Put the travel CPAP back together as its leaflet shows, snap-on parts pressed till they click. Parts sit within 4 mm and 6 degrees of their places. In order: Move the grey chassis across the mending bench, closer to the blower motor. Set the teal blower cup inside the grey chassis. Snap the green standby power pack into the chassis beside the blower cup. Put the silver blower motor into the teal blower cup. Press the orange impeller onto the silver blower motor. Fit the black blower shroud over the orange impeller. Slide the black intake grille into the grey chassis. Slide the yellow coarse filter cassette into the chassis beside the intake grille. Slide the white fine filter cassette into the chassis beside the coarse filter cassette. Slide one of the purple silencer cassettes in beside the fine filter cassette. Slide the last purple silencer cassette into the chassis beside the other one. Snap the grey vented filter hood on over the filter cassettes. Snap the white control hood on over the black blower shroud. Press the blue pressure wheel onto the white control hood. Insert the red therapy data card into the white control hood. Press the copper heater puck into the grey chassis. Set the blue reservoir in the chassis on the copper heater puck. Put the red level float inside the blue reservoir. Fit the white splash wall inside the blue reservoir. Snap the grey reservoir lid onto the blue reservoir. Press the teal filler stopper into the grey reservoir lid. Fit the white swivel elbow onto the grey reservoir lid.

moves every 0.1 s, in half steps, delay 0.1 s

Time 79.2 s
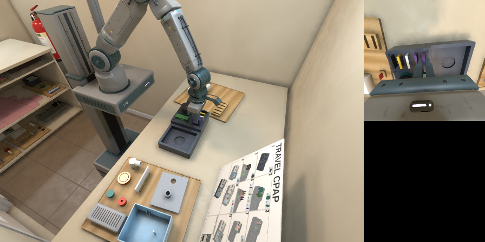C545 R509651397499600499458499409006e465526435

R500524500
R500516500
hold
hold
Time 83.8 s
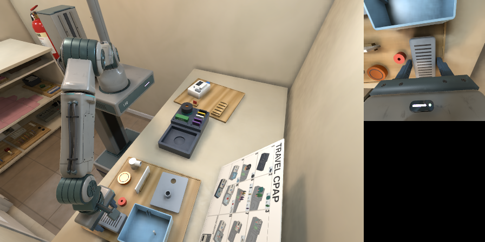C545 R428667298499600500466499406066e426556370

hold
hold
hold
R499494502
R500468500500500500496
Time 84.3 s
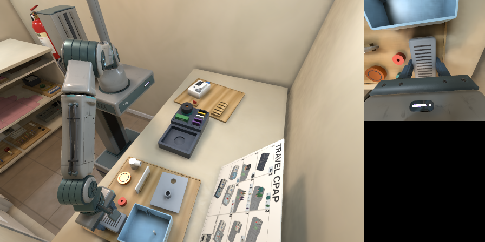C545 R428667298499600499466499406055e426557369

R501436502
R509400511
R519388526500496500500
R545414554500480500500
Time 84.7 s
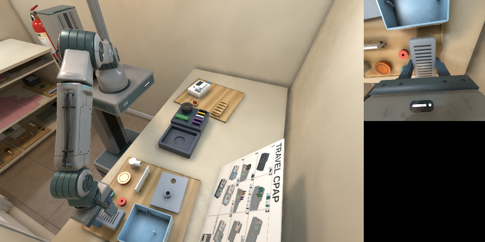C545 R428656299499600499466499406055e426550373

R565460585500464500500
R582490605500454500500
R588498613500454500500e538446563
R590498615502454501500e538454563
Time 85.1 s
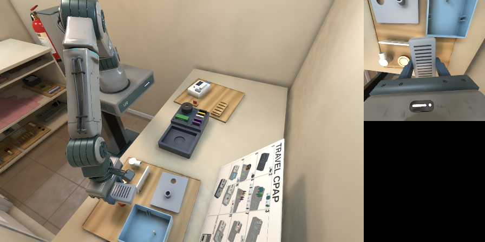C545 R438645311500600499482499402055e430535385

R590500615501456502500
R588500615500456500500
R588500615500456500500
R588500615500456500500
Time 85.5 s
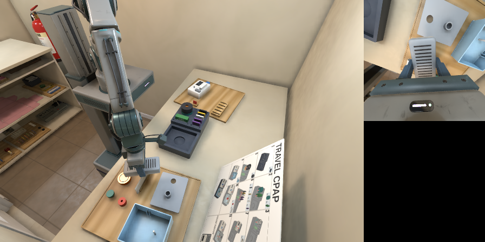C545 R458645337500600499518499402055e437526397

R590500613500456500500
R588500615500456500500
R588500615500456500500
R588500615502456501500
